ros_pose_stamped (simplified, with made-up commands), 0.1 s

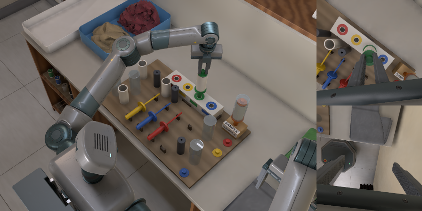R 381 -468 476, 0 0 -100, 0 -100 0, 128. L 754 151 253, 10 10 -99, 71 -70 0, 19. Base. Camera -145 -535 1461, 41 45 -80, 74 -67 0
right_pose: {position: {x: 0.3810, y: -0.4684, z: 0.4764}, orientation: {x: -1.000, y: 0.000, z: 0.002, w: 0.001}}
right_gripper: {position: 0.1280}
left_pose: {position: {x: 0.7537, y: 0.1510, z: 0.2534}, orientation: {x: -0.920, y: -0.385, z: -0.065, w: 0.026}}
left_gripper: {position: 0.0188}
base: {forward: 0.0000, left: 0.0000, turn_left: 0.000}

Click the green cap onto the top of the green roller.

right_pose: {position: {x: 0.3797, y: -0.4685, z: 0.4773}, orientation: {x: -1.000, y: 0.000, z: 0.001, w: 0.001}}
left_pose: {position: {x: 0.7533, y: 0.1509, z: 0.2619}, orientation: {x: -0.920, y: -0.385, z: -0.067, w: 0.026}}
left_gripper: {position: 0.0000}
base: {forward: 0.0001, left: 0.0000, turn_left: 0.000}
